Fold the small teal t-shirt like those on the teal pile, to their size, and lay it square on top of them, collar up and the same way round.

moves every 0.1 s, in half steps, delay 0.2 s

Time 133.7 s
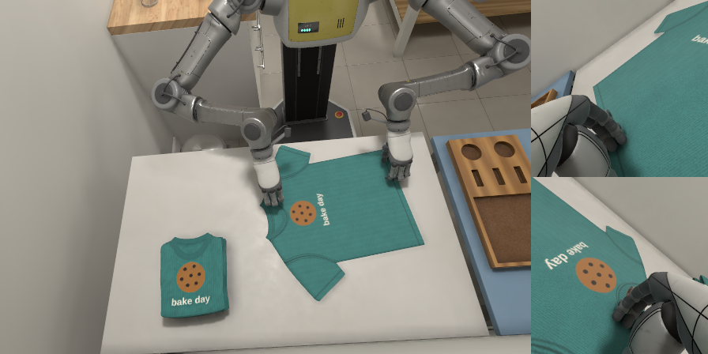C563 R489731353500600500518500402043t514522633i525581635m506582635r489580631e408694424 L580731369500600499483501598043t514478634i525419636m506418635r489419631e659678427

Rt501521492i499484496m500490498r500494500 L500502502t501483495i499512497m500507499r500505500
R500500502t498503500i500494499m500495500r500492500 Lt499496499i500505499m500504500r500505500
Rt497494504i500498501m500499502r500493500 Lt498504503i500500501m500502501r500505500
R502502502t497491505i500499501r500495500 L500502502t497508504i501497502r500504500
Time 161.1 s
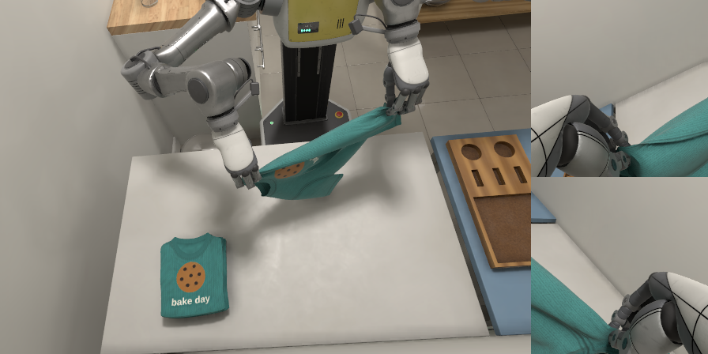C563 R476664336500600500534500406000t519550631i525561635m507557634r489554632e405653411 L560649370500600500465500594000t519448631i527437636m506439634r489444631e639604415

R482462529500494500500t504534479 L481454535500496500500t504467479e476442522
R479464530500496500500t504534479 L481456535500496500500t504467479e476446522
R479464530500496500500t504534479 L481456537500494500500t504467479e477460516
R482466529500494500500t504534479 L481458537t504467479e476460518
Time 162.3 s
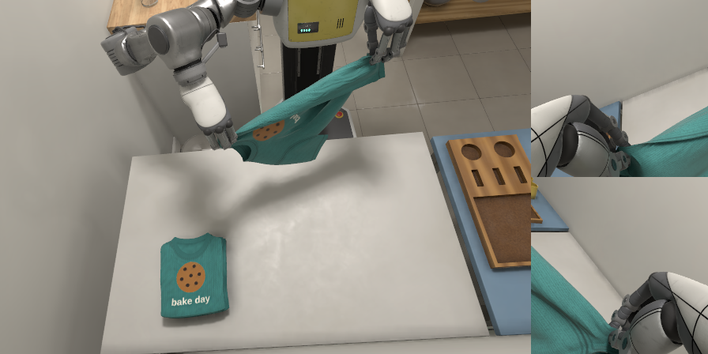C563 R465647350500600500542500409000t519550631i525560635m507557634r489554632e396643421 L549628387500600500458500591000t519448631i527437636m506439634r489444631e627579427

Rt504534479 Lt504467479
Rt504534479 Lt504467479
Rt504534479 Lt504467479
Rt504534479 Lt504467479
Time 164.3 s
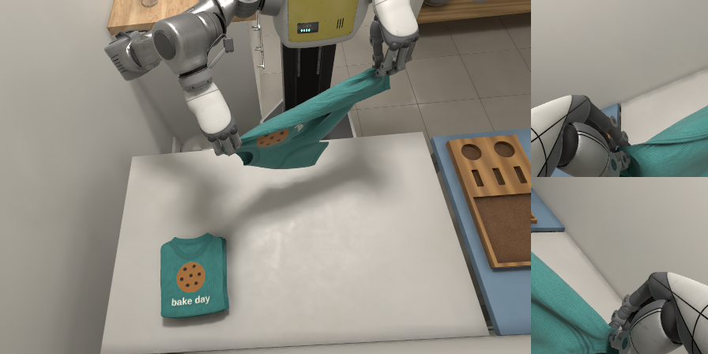C563 R469647345500600500539500408000t519550631i525560635m507557634r489554632e400644417 L553633379500600501461499592000t519448631i527437636m506439634r489444631e630584424

R540502453498510500500t504534479 L535548419498510500500t504467479
R542502453498510500500t504534479 L535550421498510502500t504467479e522548480
R542504455498510500500t504534479 L534550423498510502500t504467479
R540504457498510500500t504534479 L534550425496510500500t504467479
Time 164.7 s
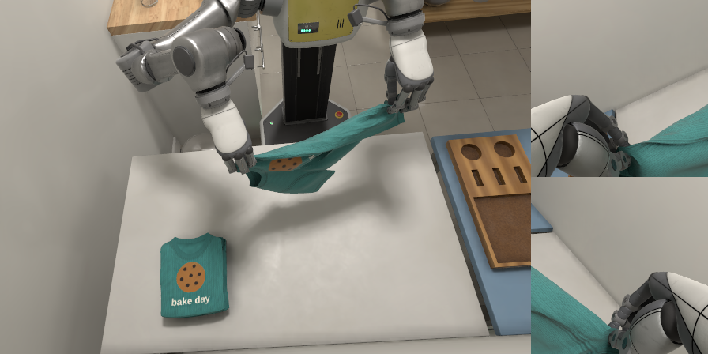C563 R477648334500600501533501405000t519550631i525561635m507557634r489554632e409644407 L559643361500600502467499595000t519448631i527437636m506439634r489444631e634594419

R538506457498510500500t504534479 L534552427496510500500t504467479
R535506459498510500500t504534479 L532552430498510502500t504467479
R535506461498510502500t504534479 L532554432498510502500t504467479
R535506463498510502500t504534479 L532554432498510500500t504467479e503544482
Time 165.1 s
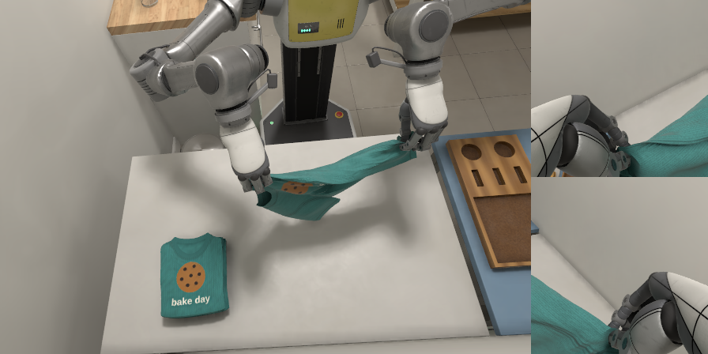C563 R486650322500600501524501403000t519550631i525561635m507557634r489554632e422644397 L567656342500600501476499597000t519448631i527437636m506439634r489444631e638607414

R533508463498512500500t504534479 L530554432498510500500t504467479e497542482
R531508462498512500500t504534479 L528554432498510502500t504467479e496546480
R531510460498510500500t504534479 L528556430498512502500t504467479e494550477
R534512459498510500500t504534479 L530558430498512500500t504467479e490550477
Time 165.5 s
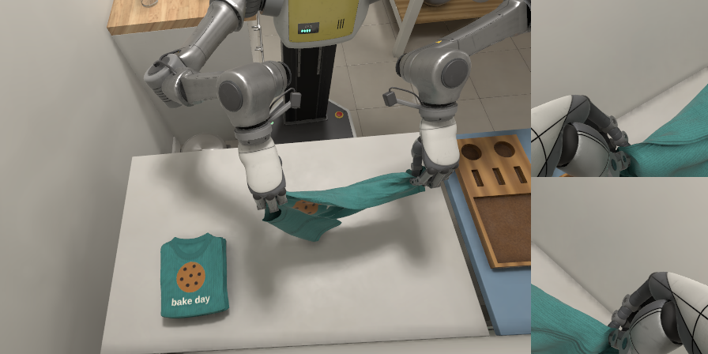C563 R494652313500600501516501401000t519550631i525561635m507557634r489554632e432644392 L574668327500600501483499599000t519448631i527437636m506439634r489444631e639616410

R533514461498512500500t504534479 L530558430498510500500t504467479e482550474
R531516462498512500500t504534479 L530558432496510500500t504467479e482550476
R529514466498510500500t504534479 L525558438496512502500t504467479e478546476
R527516470498510500500t504534479 L524556448498510502500t504467479e478548478
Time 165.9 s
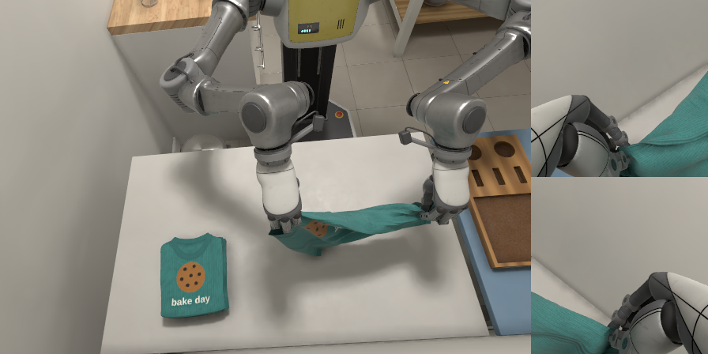C563 R501656303500600500508500400000t519550631i525561635m507557634r489554632e443643387 L580681311500600501491499600000t519448631i527437636m506439634r489444631e636625405

R524518476498510500500t504534479 L522556456498510500500t504467479e478550480
R521520484498508500500t504534479 L517552467496510500500t504467479e483544485
R519520490498508500500t504534479 L516550479498508500500t504467479
R516522501498508500500t504534479 L513548493498506500500t504467479
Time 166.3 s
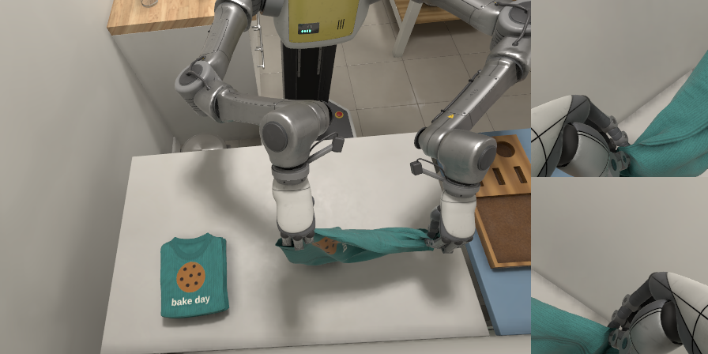C563 R506660297500600500501500400000t519550631i525561635m507557634r489554632e451644385 L585694300500600501499499600000t519448631i527437636m506439634r489444631e632634402

R513524513500506500500t504534479 L508546505498506500500t504467479
R510528523500506500500t504534479 L507546515498506500500t504467479
R507530533500506500500t504534479 L506544521498506500500t504467479
R505534541500504500500t504534479 L506546527500506502500t504467479
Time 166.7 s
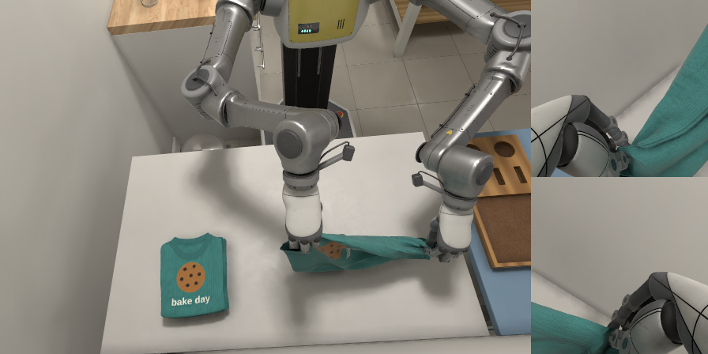C563 R509666298500600500496500400000t519550631i525561635m507557634r489554632e452648385 L587705300500600500504499600000t519448631i527437636m506439634r489444631e634641402

R504534547500504500500t504534479 L504544530500506500500t504467479
R506536553500504500500t504534479 L502540530500504500500t504467479e516520505
R504538554502504500500t504534479 L502538530500504500500t504467479
R502538554502506500500t504534479 L502534528500504500500t504467479
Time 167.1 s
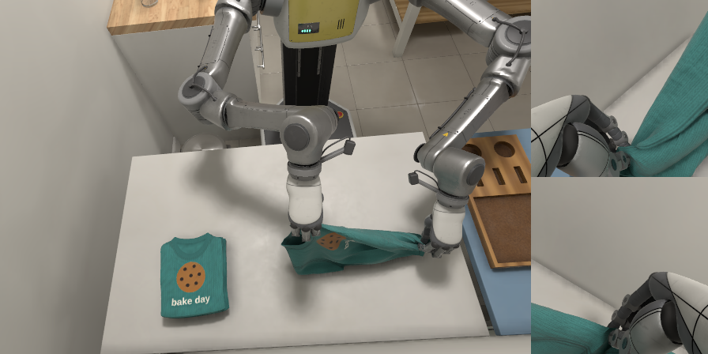C563 R511674308500600499492499400000t519550631i525561635m507557634r489554632e447656386 L588715306500600500508500600000t519448631i527437636m506439634r489444631e639646405

R504536554502506500500t504534479e483524509 L504530526500504500500t504467479
R506536551502504500500t504534479e485524509 L504522524500504500500t504467479
R506534549502504500500t504534479 L502516520500504500500t504467479
R506534547500506500500t504534479 L501516518502504500500t504467479
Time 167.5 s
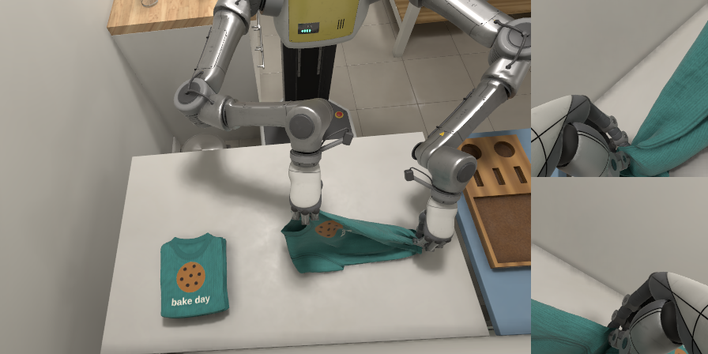C563 R512682318500600499489499401000t519550631i525561635m507557634r489554632e443661388 L589721310500600500510500599000t519448631i527437636m506439634r489444631e642648407

R506534547500506500500t504534479 L501514514500504500500t504467479
R506536547502506500500t504534479 L501512514500504500500t504467479
R506536547502506500500t504534479 L501510514t504467479
R506534547502506500500t504534479 L503508512500502500500t504467479
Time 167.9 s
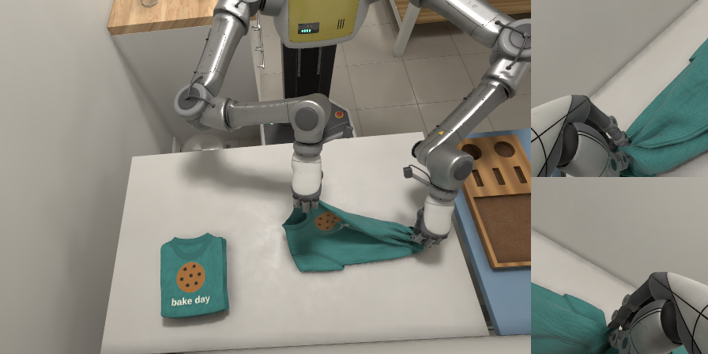C563 R513691329500600499484499401000t519550631i525561635m507557634r489554632e440669391 L589725314500600500514500599000t519448631i527437636m506439634r489444631e645651409

R506532545500506500500t504534479 L501506510500504500500t504467479
R505528539500506500500t504534479i495474488e496506504 L499504510t504467479
R503522532502504500500t504534479e492486499 L499502508t504467479
R502514524t504534479i495474487r500499500e494488500 Lt504467479
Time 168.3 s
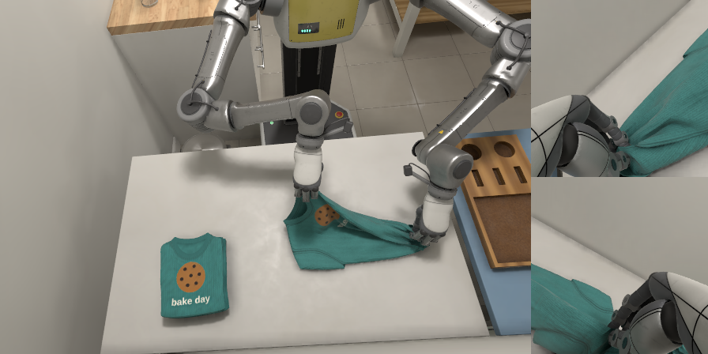C563 R515698339500600499480499402000t519550631i525561636m507557634r489554632e439674393 L590727316500600500516499599000t519448631i527437636m506439634r489444631e646652410

R501510516500502500500t504535479i495473487 L500498504500502500500t504467479
R501504508500502500500t504535479 Lt504467479
R500500504t504535478m499489494 Lt504467479
Rt505535478m499488494 Lt504467479
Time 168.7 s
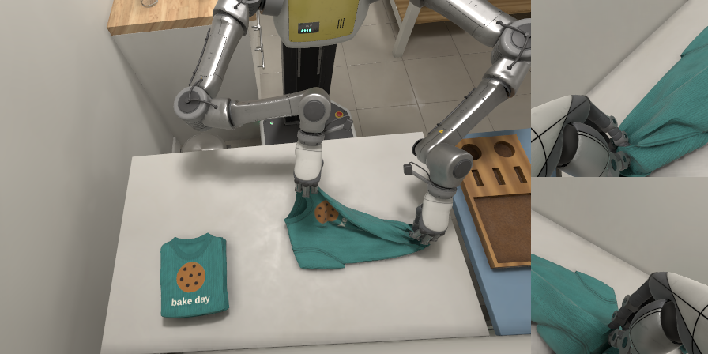C563 R515701342500600499478499402000t519550632i525561636m507557634r489554632e438673393 L590727317500600500517499599000t519448631i527437636m506439634r489444631e647652410

Rt505535478 Lt504467479
Rt505535478 Lt504467479
Rt505535478m498488494r500499500 Lt504467479
R500498502t505535478 Lt504467479
Rt505535478 Lt504467479
Rt505535478 Lt504467479
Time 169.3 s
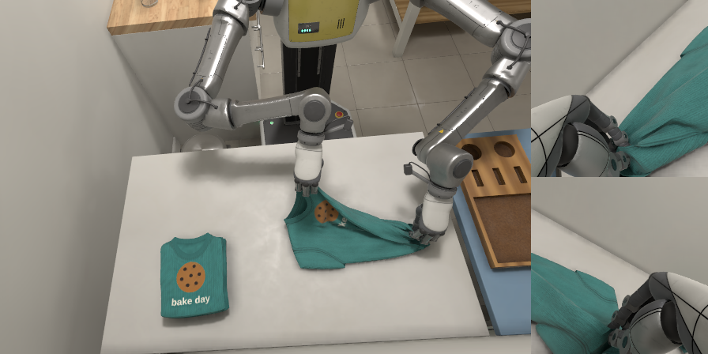C563 R515701342500600500478500402000t519550632i525561636m506557634r489553632e438673393 L590727317500600501517499599000t519448631i527437636m506439634r489444631e647652410

R498502502t505535478 Lt504467479
R498508502t505535478 Lt504467479
R496516500t505535478 Lt504467479
R496524498t505535478 Lt504467479
R494534498t505535478 Lt504467479
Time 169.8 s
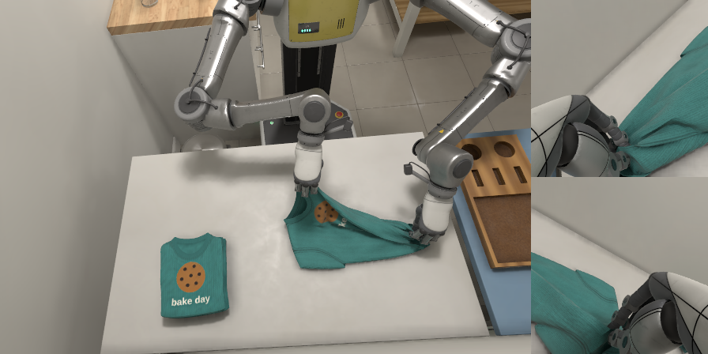C563 R515703342500600500478500402000t519550632i525561636m506557634r489553632e438674393 L590727317500600500517499599000t519448631i527437636m506439634r489444631e647652410

R492542497t505535478 Lt504467479
R492550497t505535478 Lt504467479
R490552497t505535478 Lt504467479
R490552497t505535478e493522511 Lt504467479
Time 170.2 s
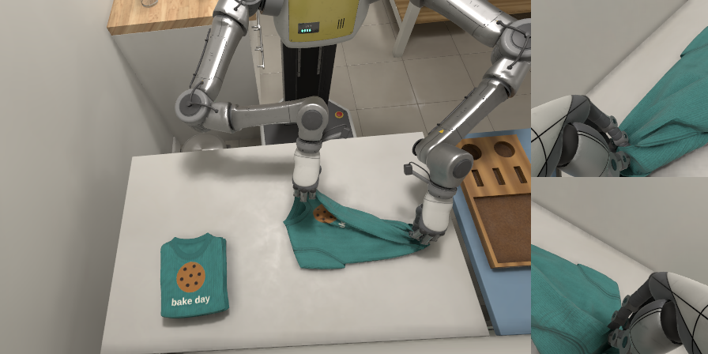C563 R514710341500600500478500402000t519550632i525561636m506557634r489553632e437678395 L590727317500600500517499599000t519448631i527437636m506439634r489444631e647652410

R490550495t505535478e493518509 Lt504467479
R492544497t505535478 Lt504467479
R494536500t505535478 Lt504467479
R496524500t505535478 Lt504467479
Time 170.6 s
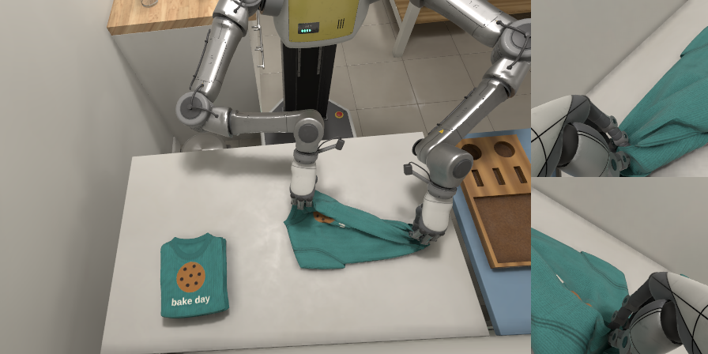C563 R512723340500600500478500402000t519550632i525561636m506557634r489553632e435684398 L590727317500600501517499599000t519448631i527437636m506439634r489444631e647652410

R496516500t505535478 Lt504467479
R498508500t505535478 Lt504467479
Rt505535478 Lt504467479
Rt505535478 Lt504467479
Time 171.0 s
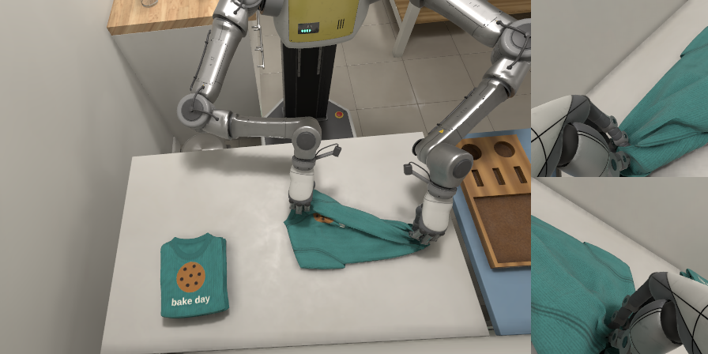C563 R511728339500600500478500402000t519550632i525561636m506557634r489553632e434686399 L590727317500600500517499599000t519448631i527437636m506439634r489444631e647652410

Rt505535478 Lt504467479
Rt505535478 Lt504467479
Rt505535478 Lt504467479
Rt504531481i495476488m500491495r500502500 Lt503471482i494524489m500511495r500499500
Rt500513493i498489494m500500498r500509500 Lt500489494i496512495m500503498r500493500
Rt497489501i499504499m501510500r500511500 Lt497512502i498498499m500494501r500491499
Rt497480503i499509500m501513501r500514500 Lt496521503i500494499m500491501r500491499
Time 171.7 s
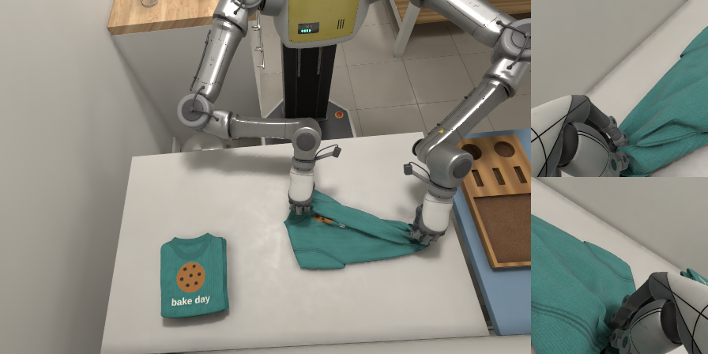C563 R511728339500600500478500402000t519551631i527561636m506558634r489556632e434686399 L590727317500600501517499599000t519449631i525436636m506439634r489442631e647652410

Rt496478503i498510500m501512501r500510500 Lt496522503i499493500m501490501r500491500
Rt498487502i499507501m500506501r500507500 Lt498513502m500495501
Rt499497500i500502500m500501500 Lt499503500m500499500
Rt500501500 Lt500499500
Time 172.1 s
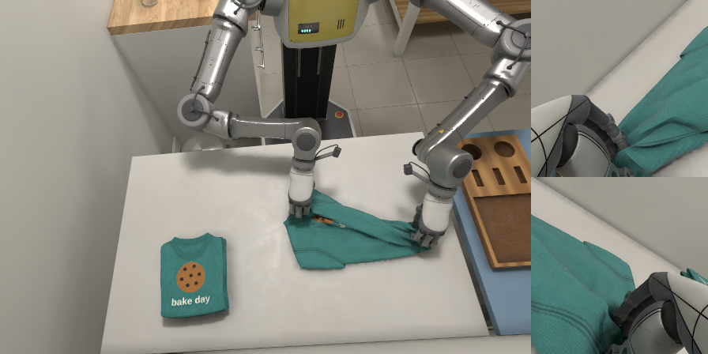C563 R511728339500600500478500402026t515530634i524571635m507571635r489570631e434686399 L590727317500600501517499599025t515470634i524430635m507429635r489430631e647652410

R498494502t500498500i500503500m500502500r500503500 L500494502t500501500i500497500m500498500r500497500
R498488502t499494500i500507500m500506500r500507500 L500486502t499506500i500494500m500494500r500493500
R500486502t499492500i500509500m500509500r500509500 L500484502t499508500i500491500m500491500r500491500
Rt499494500
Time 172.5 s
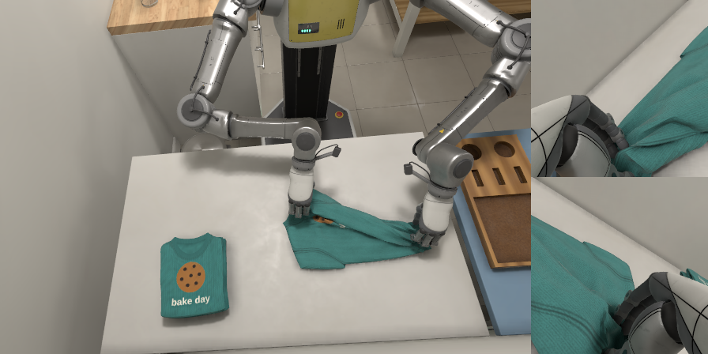C563 R511727339500600500478500402030t515527634i525574635m507574635r489575632e434686399 L590726317500600501517499599030t515472634i524426635m506427635r489426631e647651410

R500496502
hold
Lt500501500
L498498504
hold
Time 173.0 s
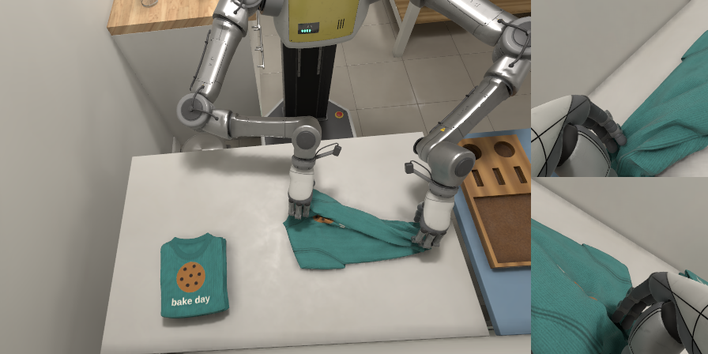C563 R511726339500600500478500402043t514522634i525580635m507580635r489581632e434685399 L590725316500600501517499599042t514478634i524419635m506420635r489419631e647651410

Lt500501500r500499500
R500496502t500499500i500501500m500501500r500501500 L500496502i500499500m500499500
R500492502 L500490502t500501500
R500484502t500499500 L500484502500498500500
R498478502502498500500 L500478504
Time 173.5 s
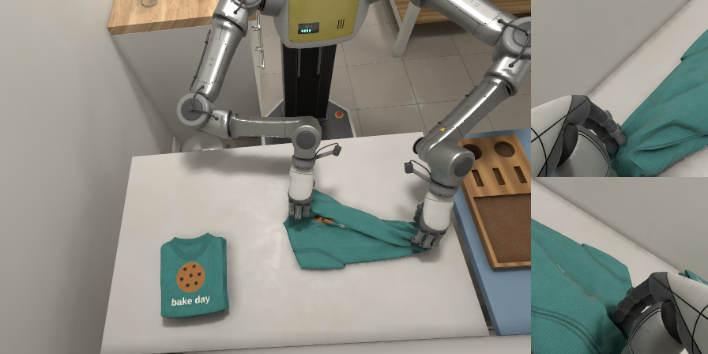C563 R511726339500600500478500402044t514521634i525581635m507581635r489581632e434685399 L590725317500600501517499599044t514479634i524419635m506419635r489419631e647650410

R496474502502496500500 L500472506500498502500e500482500
R496468500500494498500e498492498 L497466508498498502500e500478500
R496464498500492498500e490478495 L495462508498496500500
R494464498500490500500e489470493 L497464510
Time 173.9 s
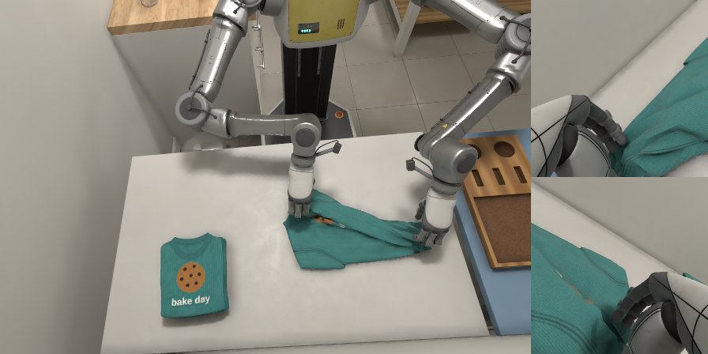C563 R511721339500600501480500402045t514521634i525581635m507581635r489582632e433683398 L590720317499600500515500599045t514479634i524419635m506419635r489419631e648646411

R492466495500490500500e486474497 L497466512500496500500
R492470495500488500500 L495470514500494500500
R487470491500486500500 L491472515500494500500
R481472486500484500500 L489474517500494500500
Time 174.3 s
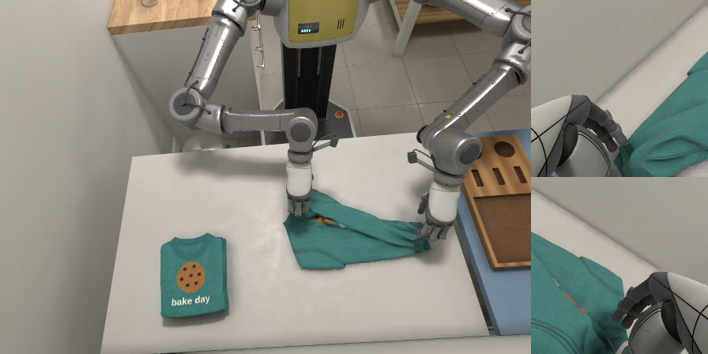C563 R510715338500600501486501401045t514521634i525581635m507581635r489582632e431678398 L589714319500600499512501599045t514479634i524419635m506419635r489419631e649643412

R473474482500480500500 L484474521500494500500
R468474475498478500500 L480474524502494500500
R462474469498474498500 L476476528502492500500
R457476464500472498500 L471478530500492500500
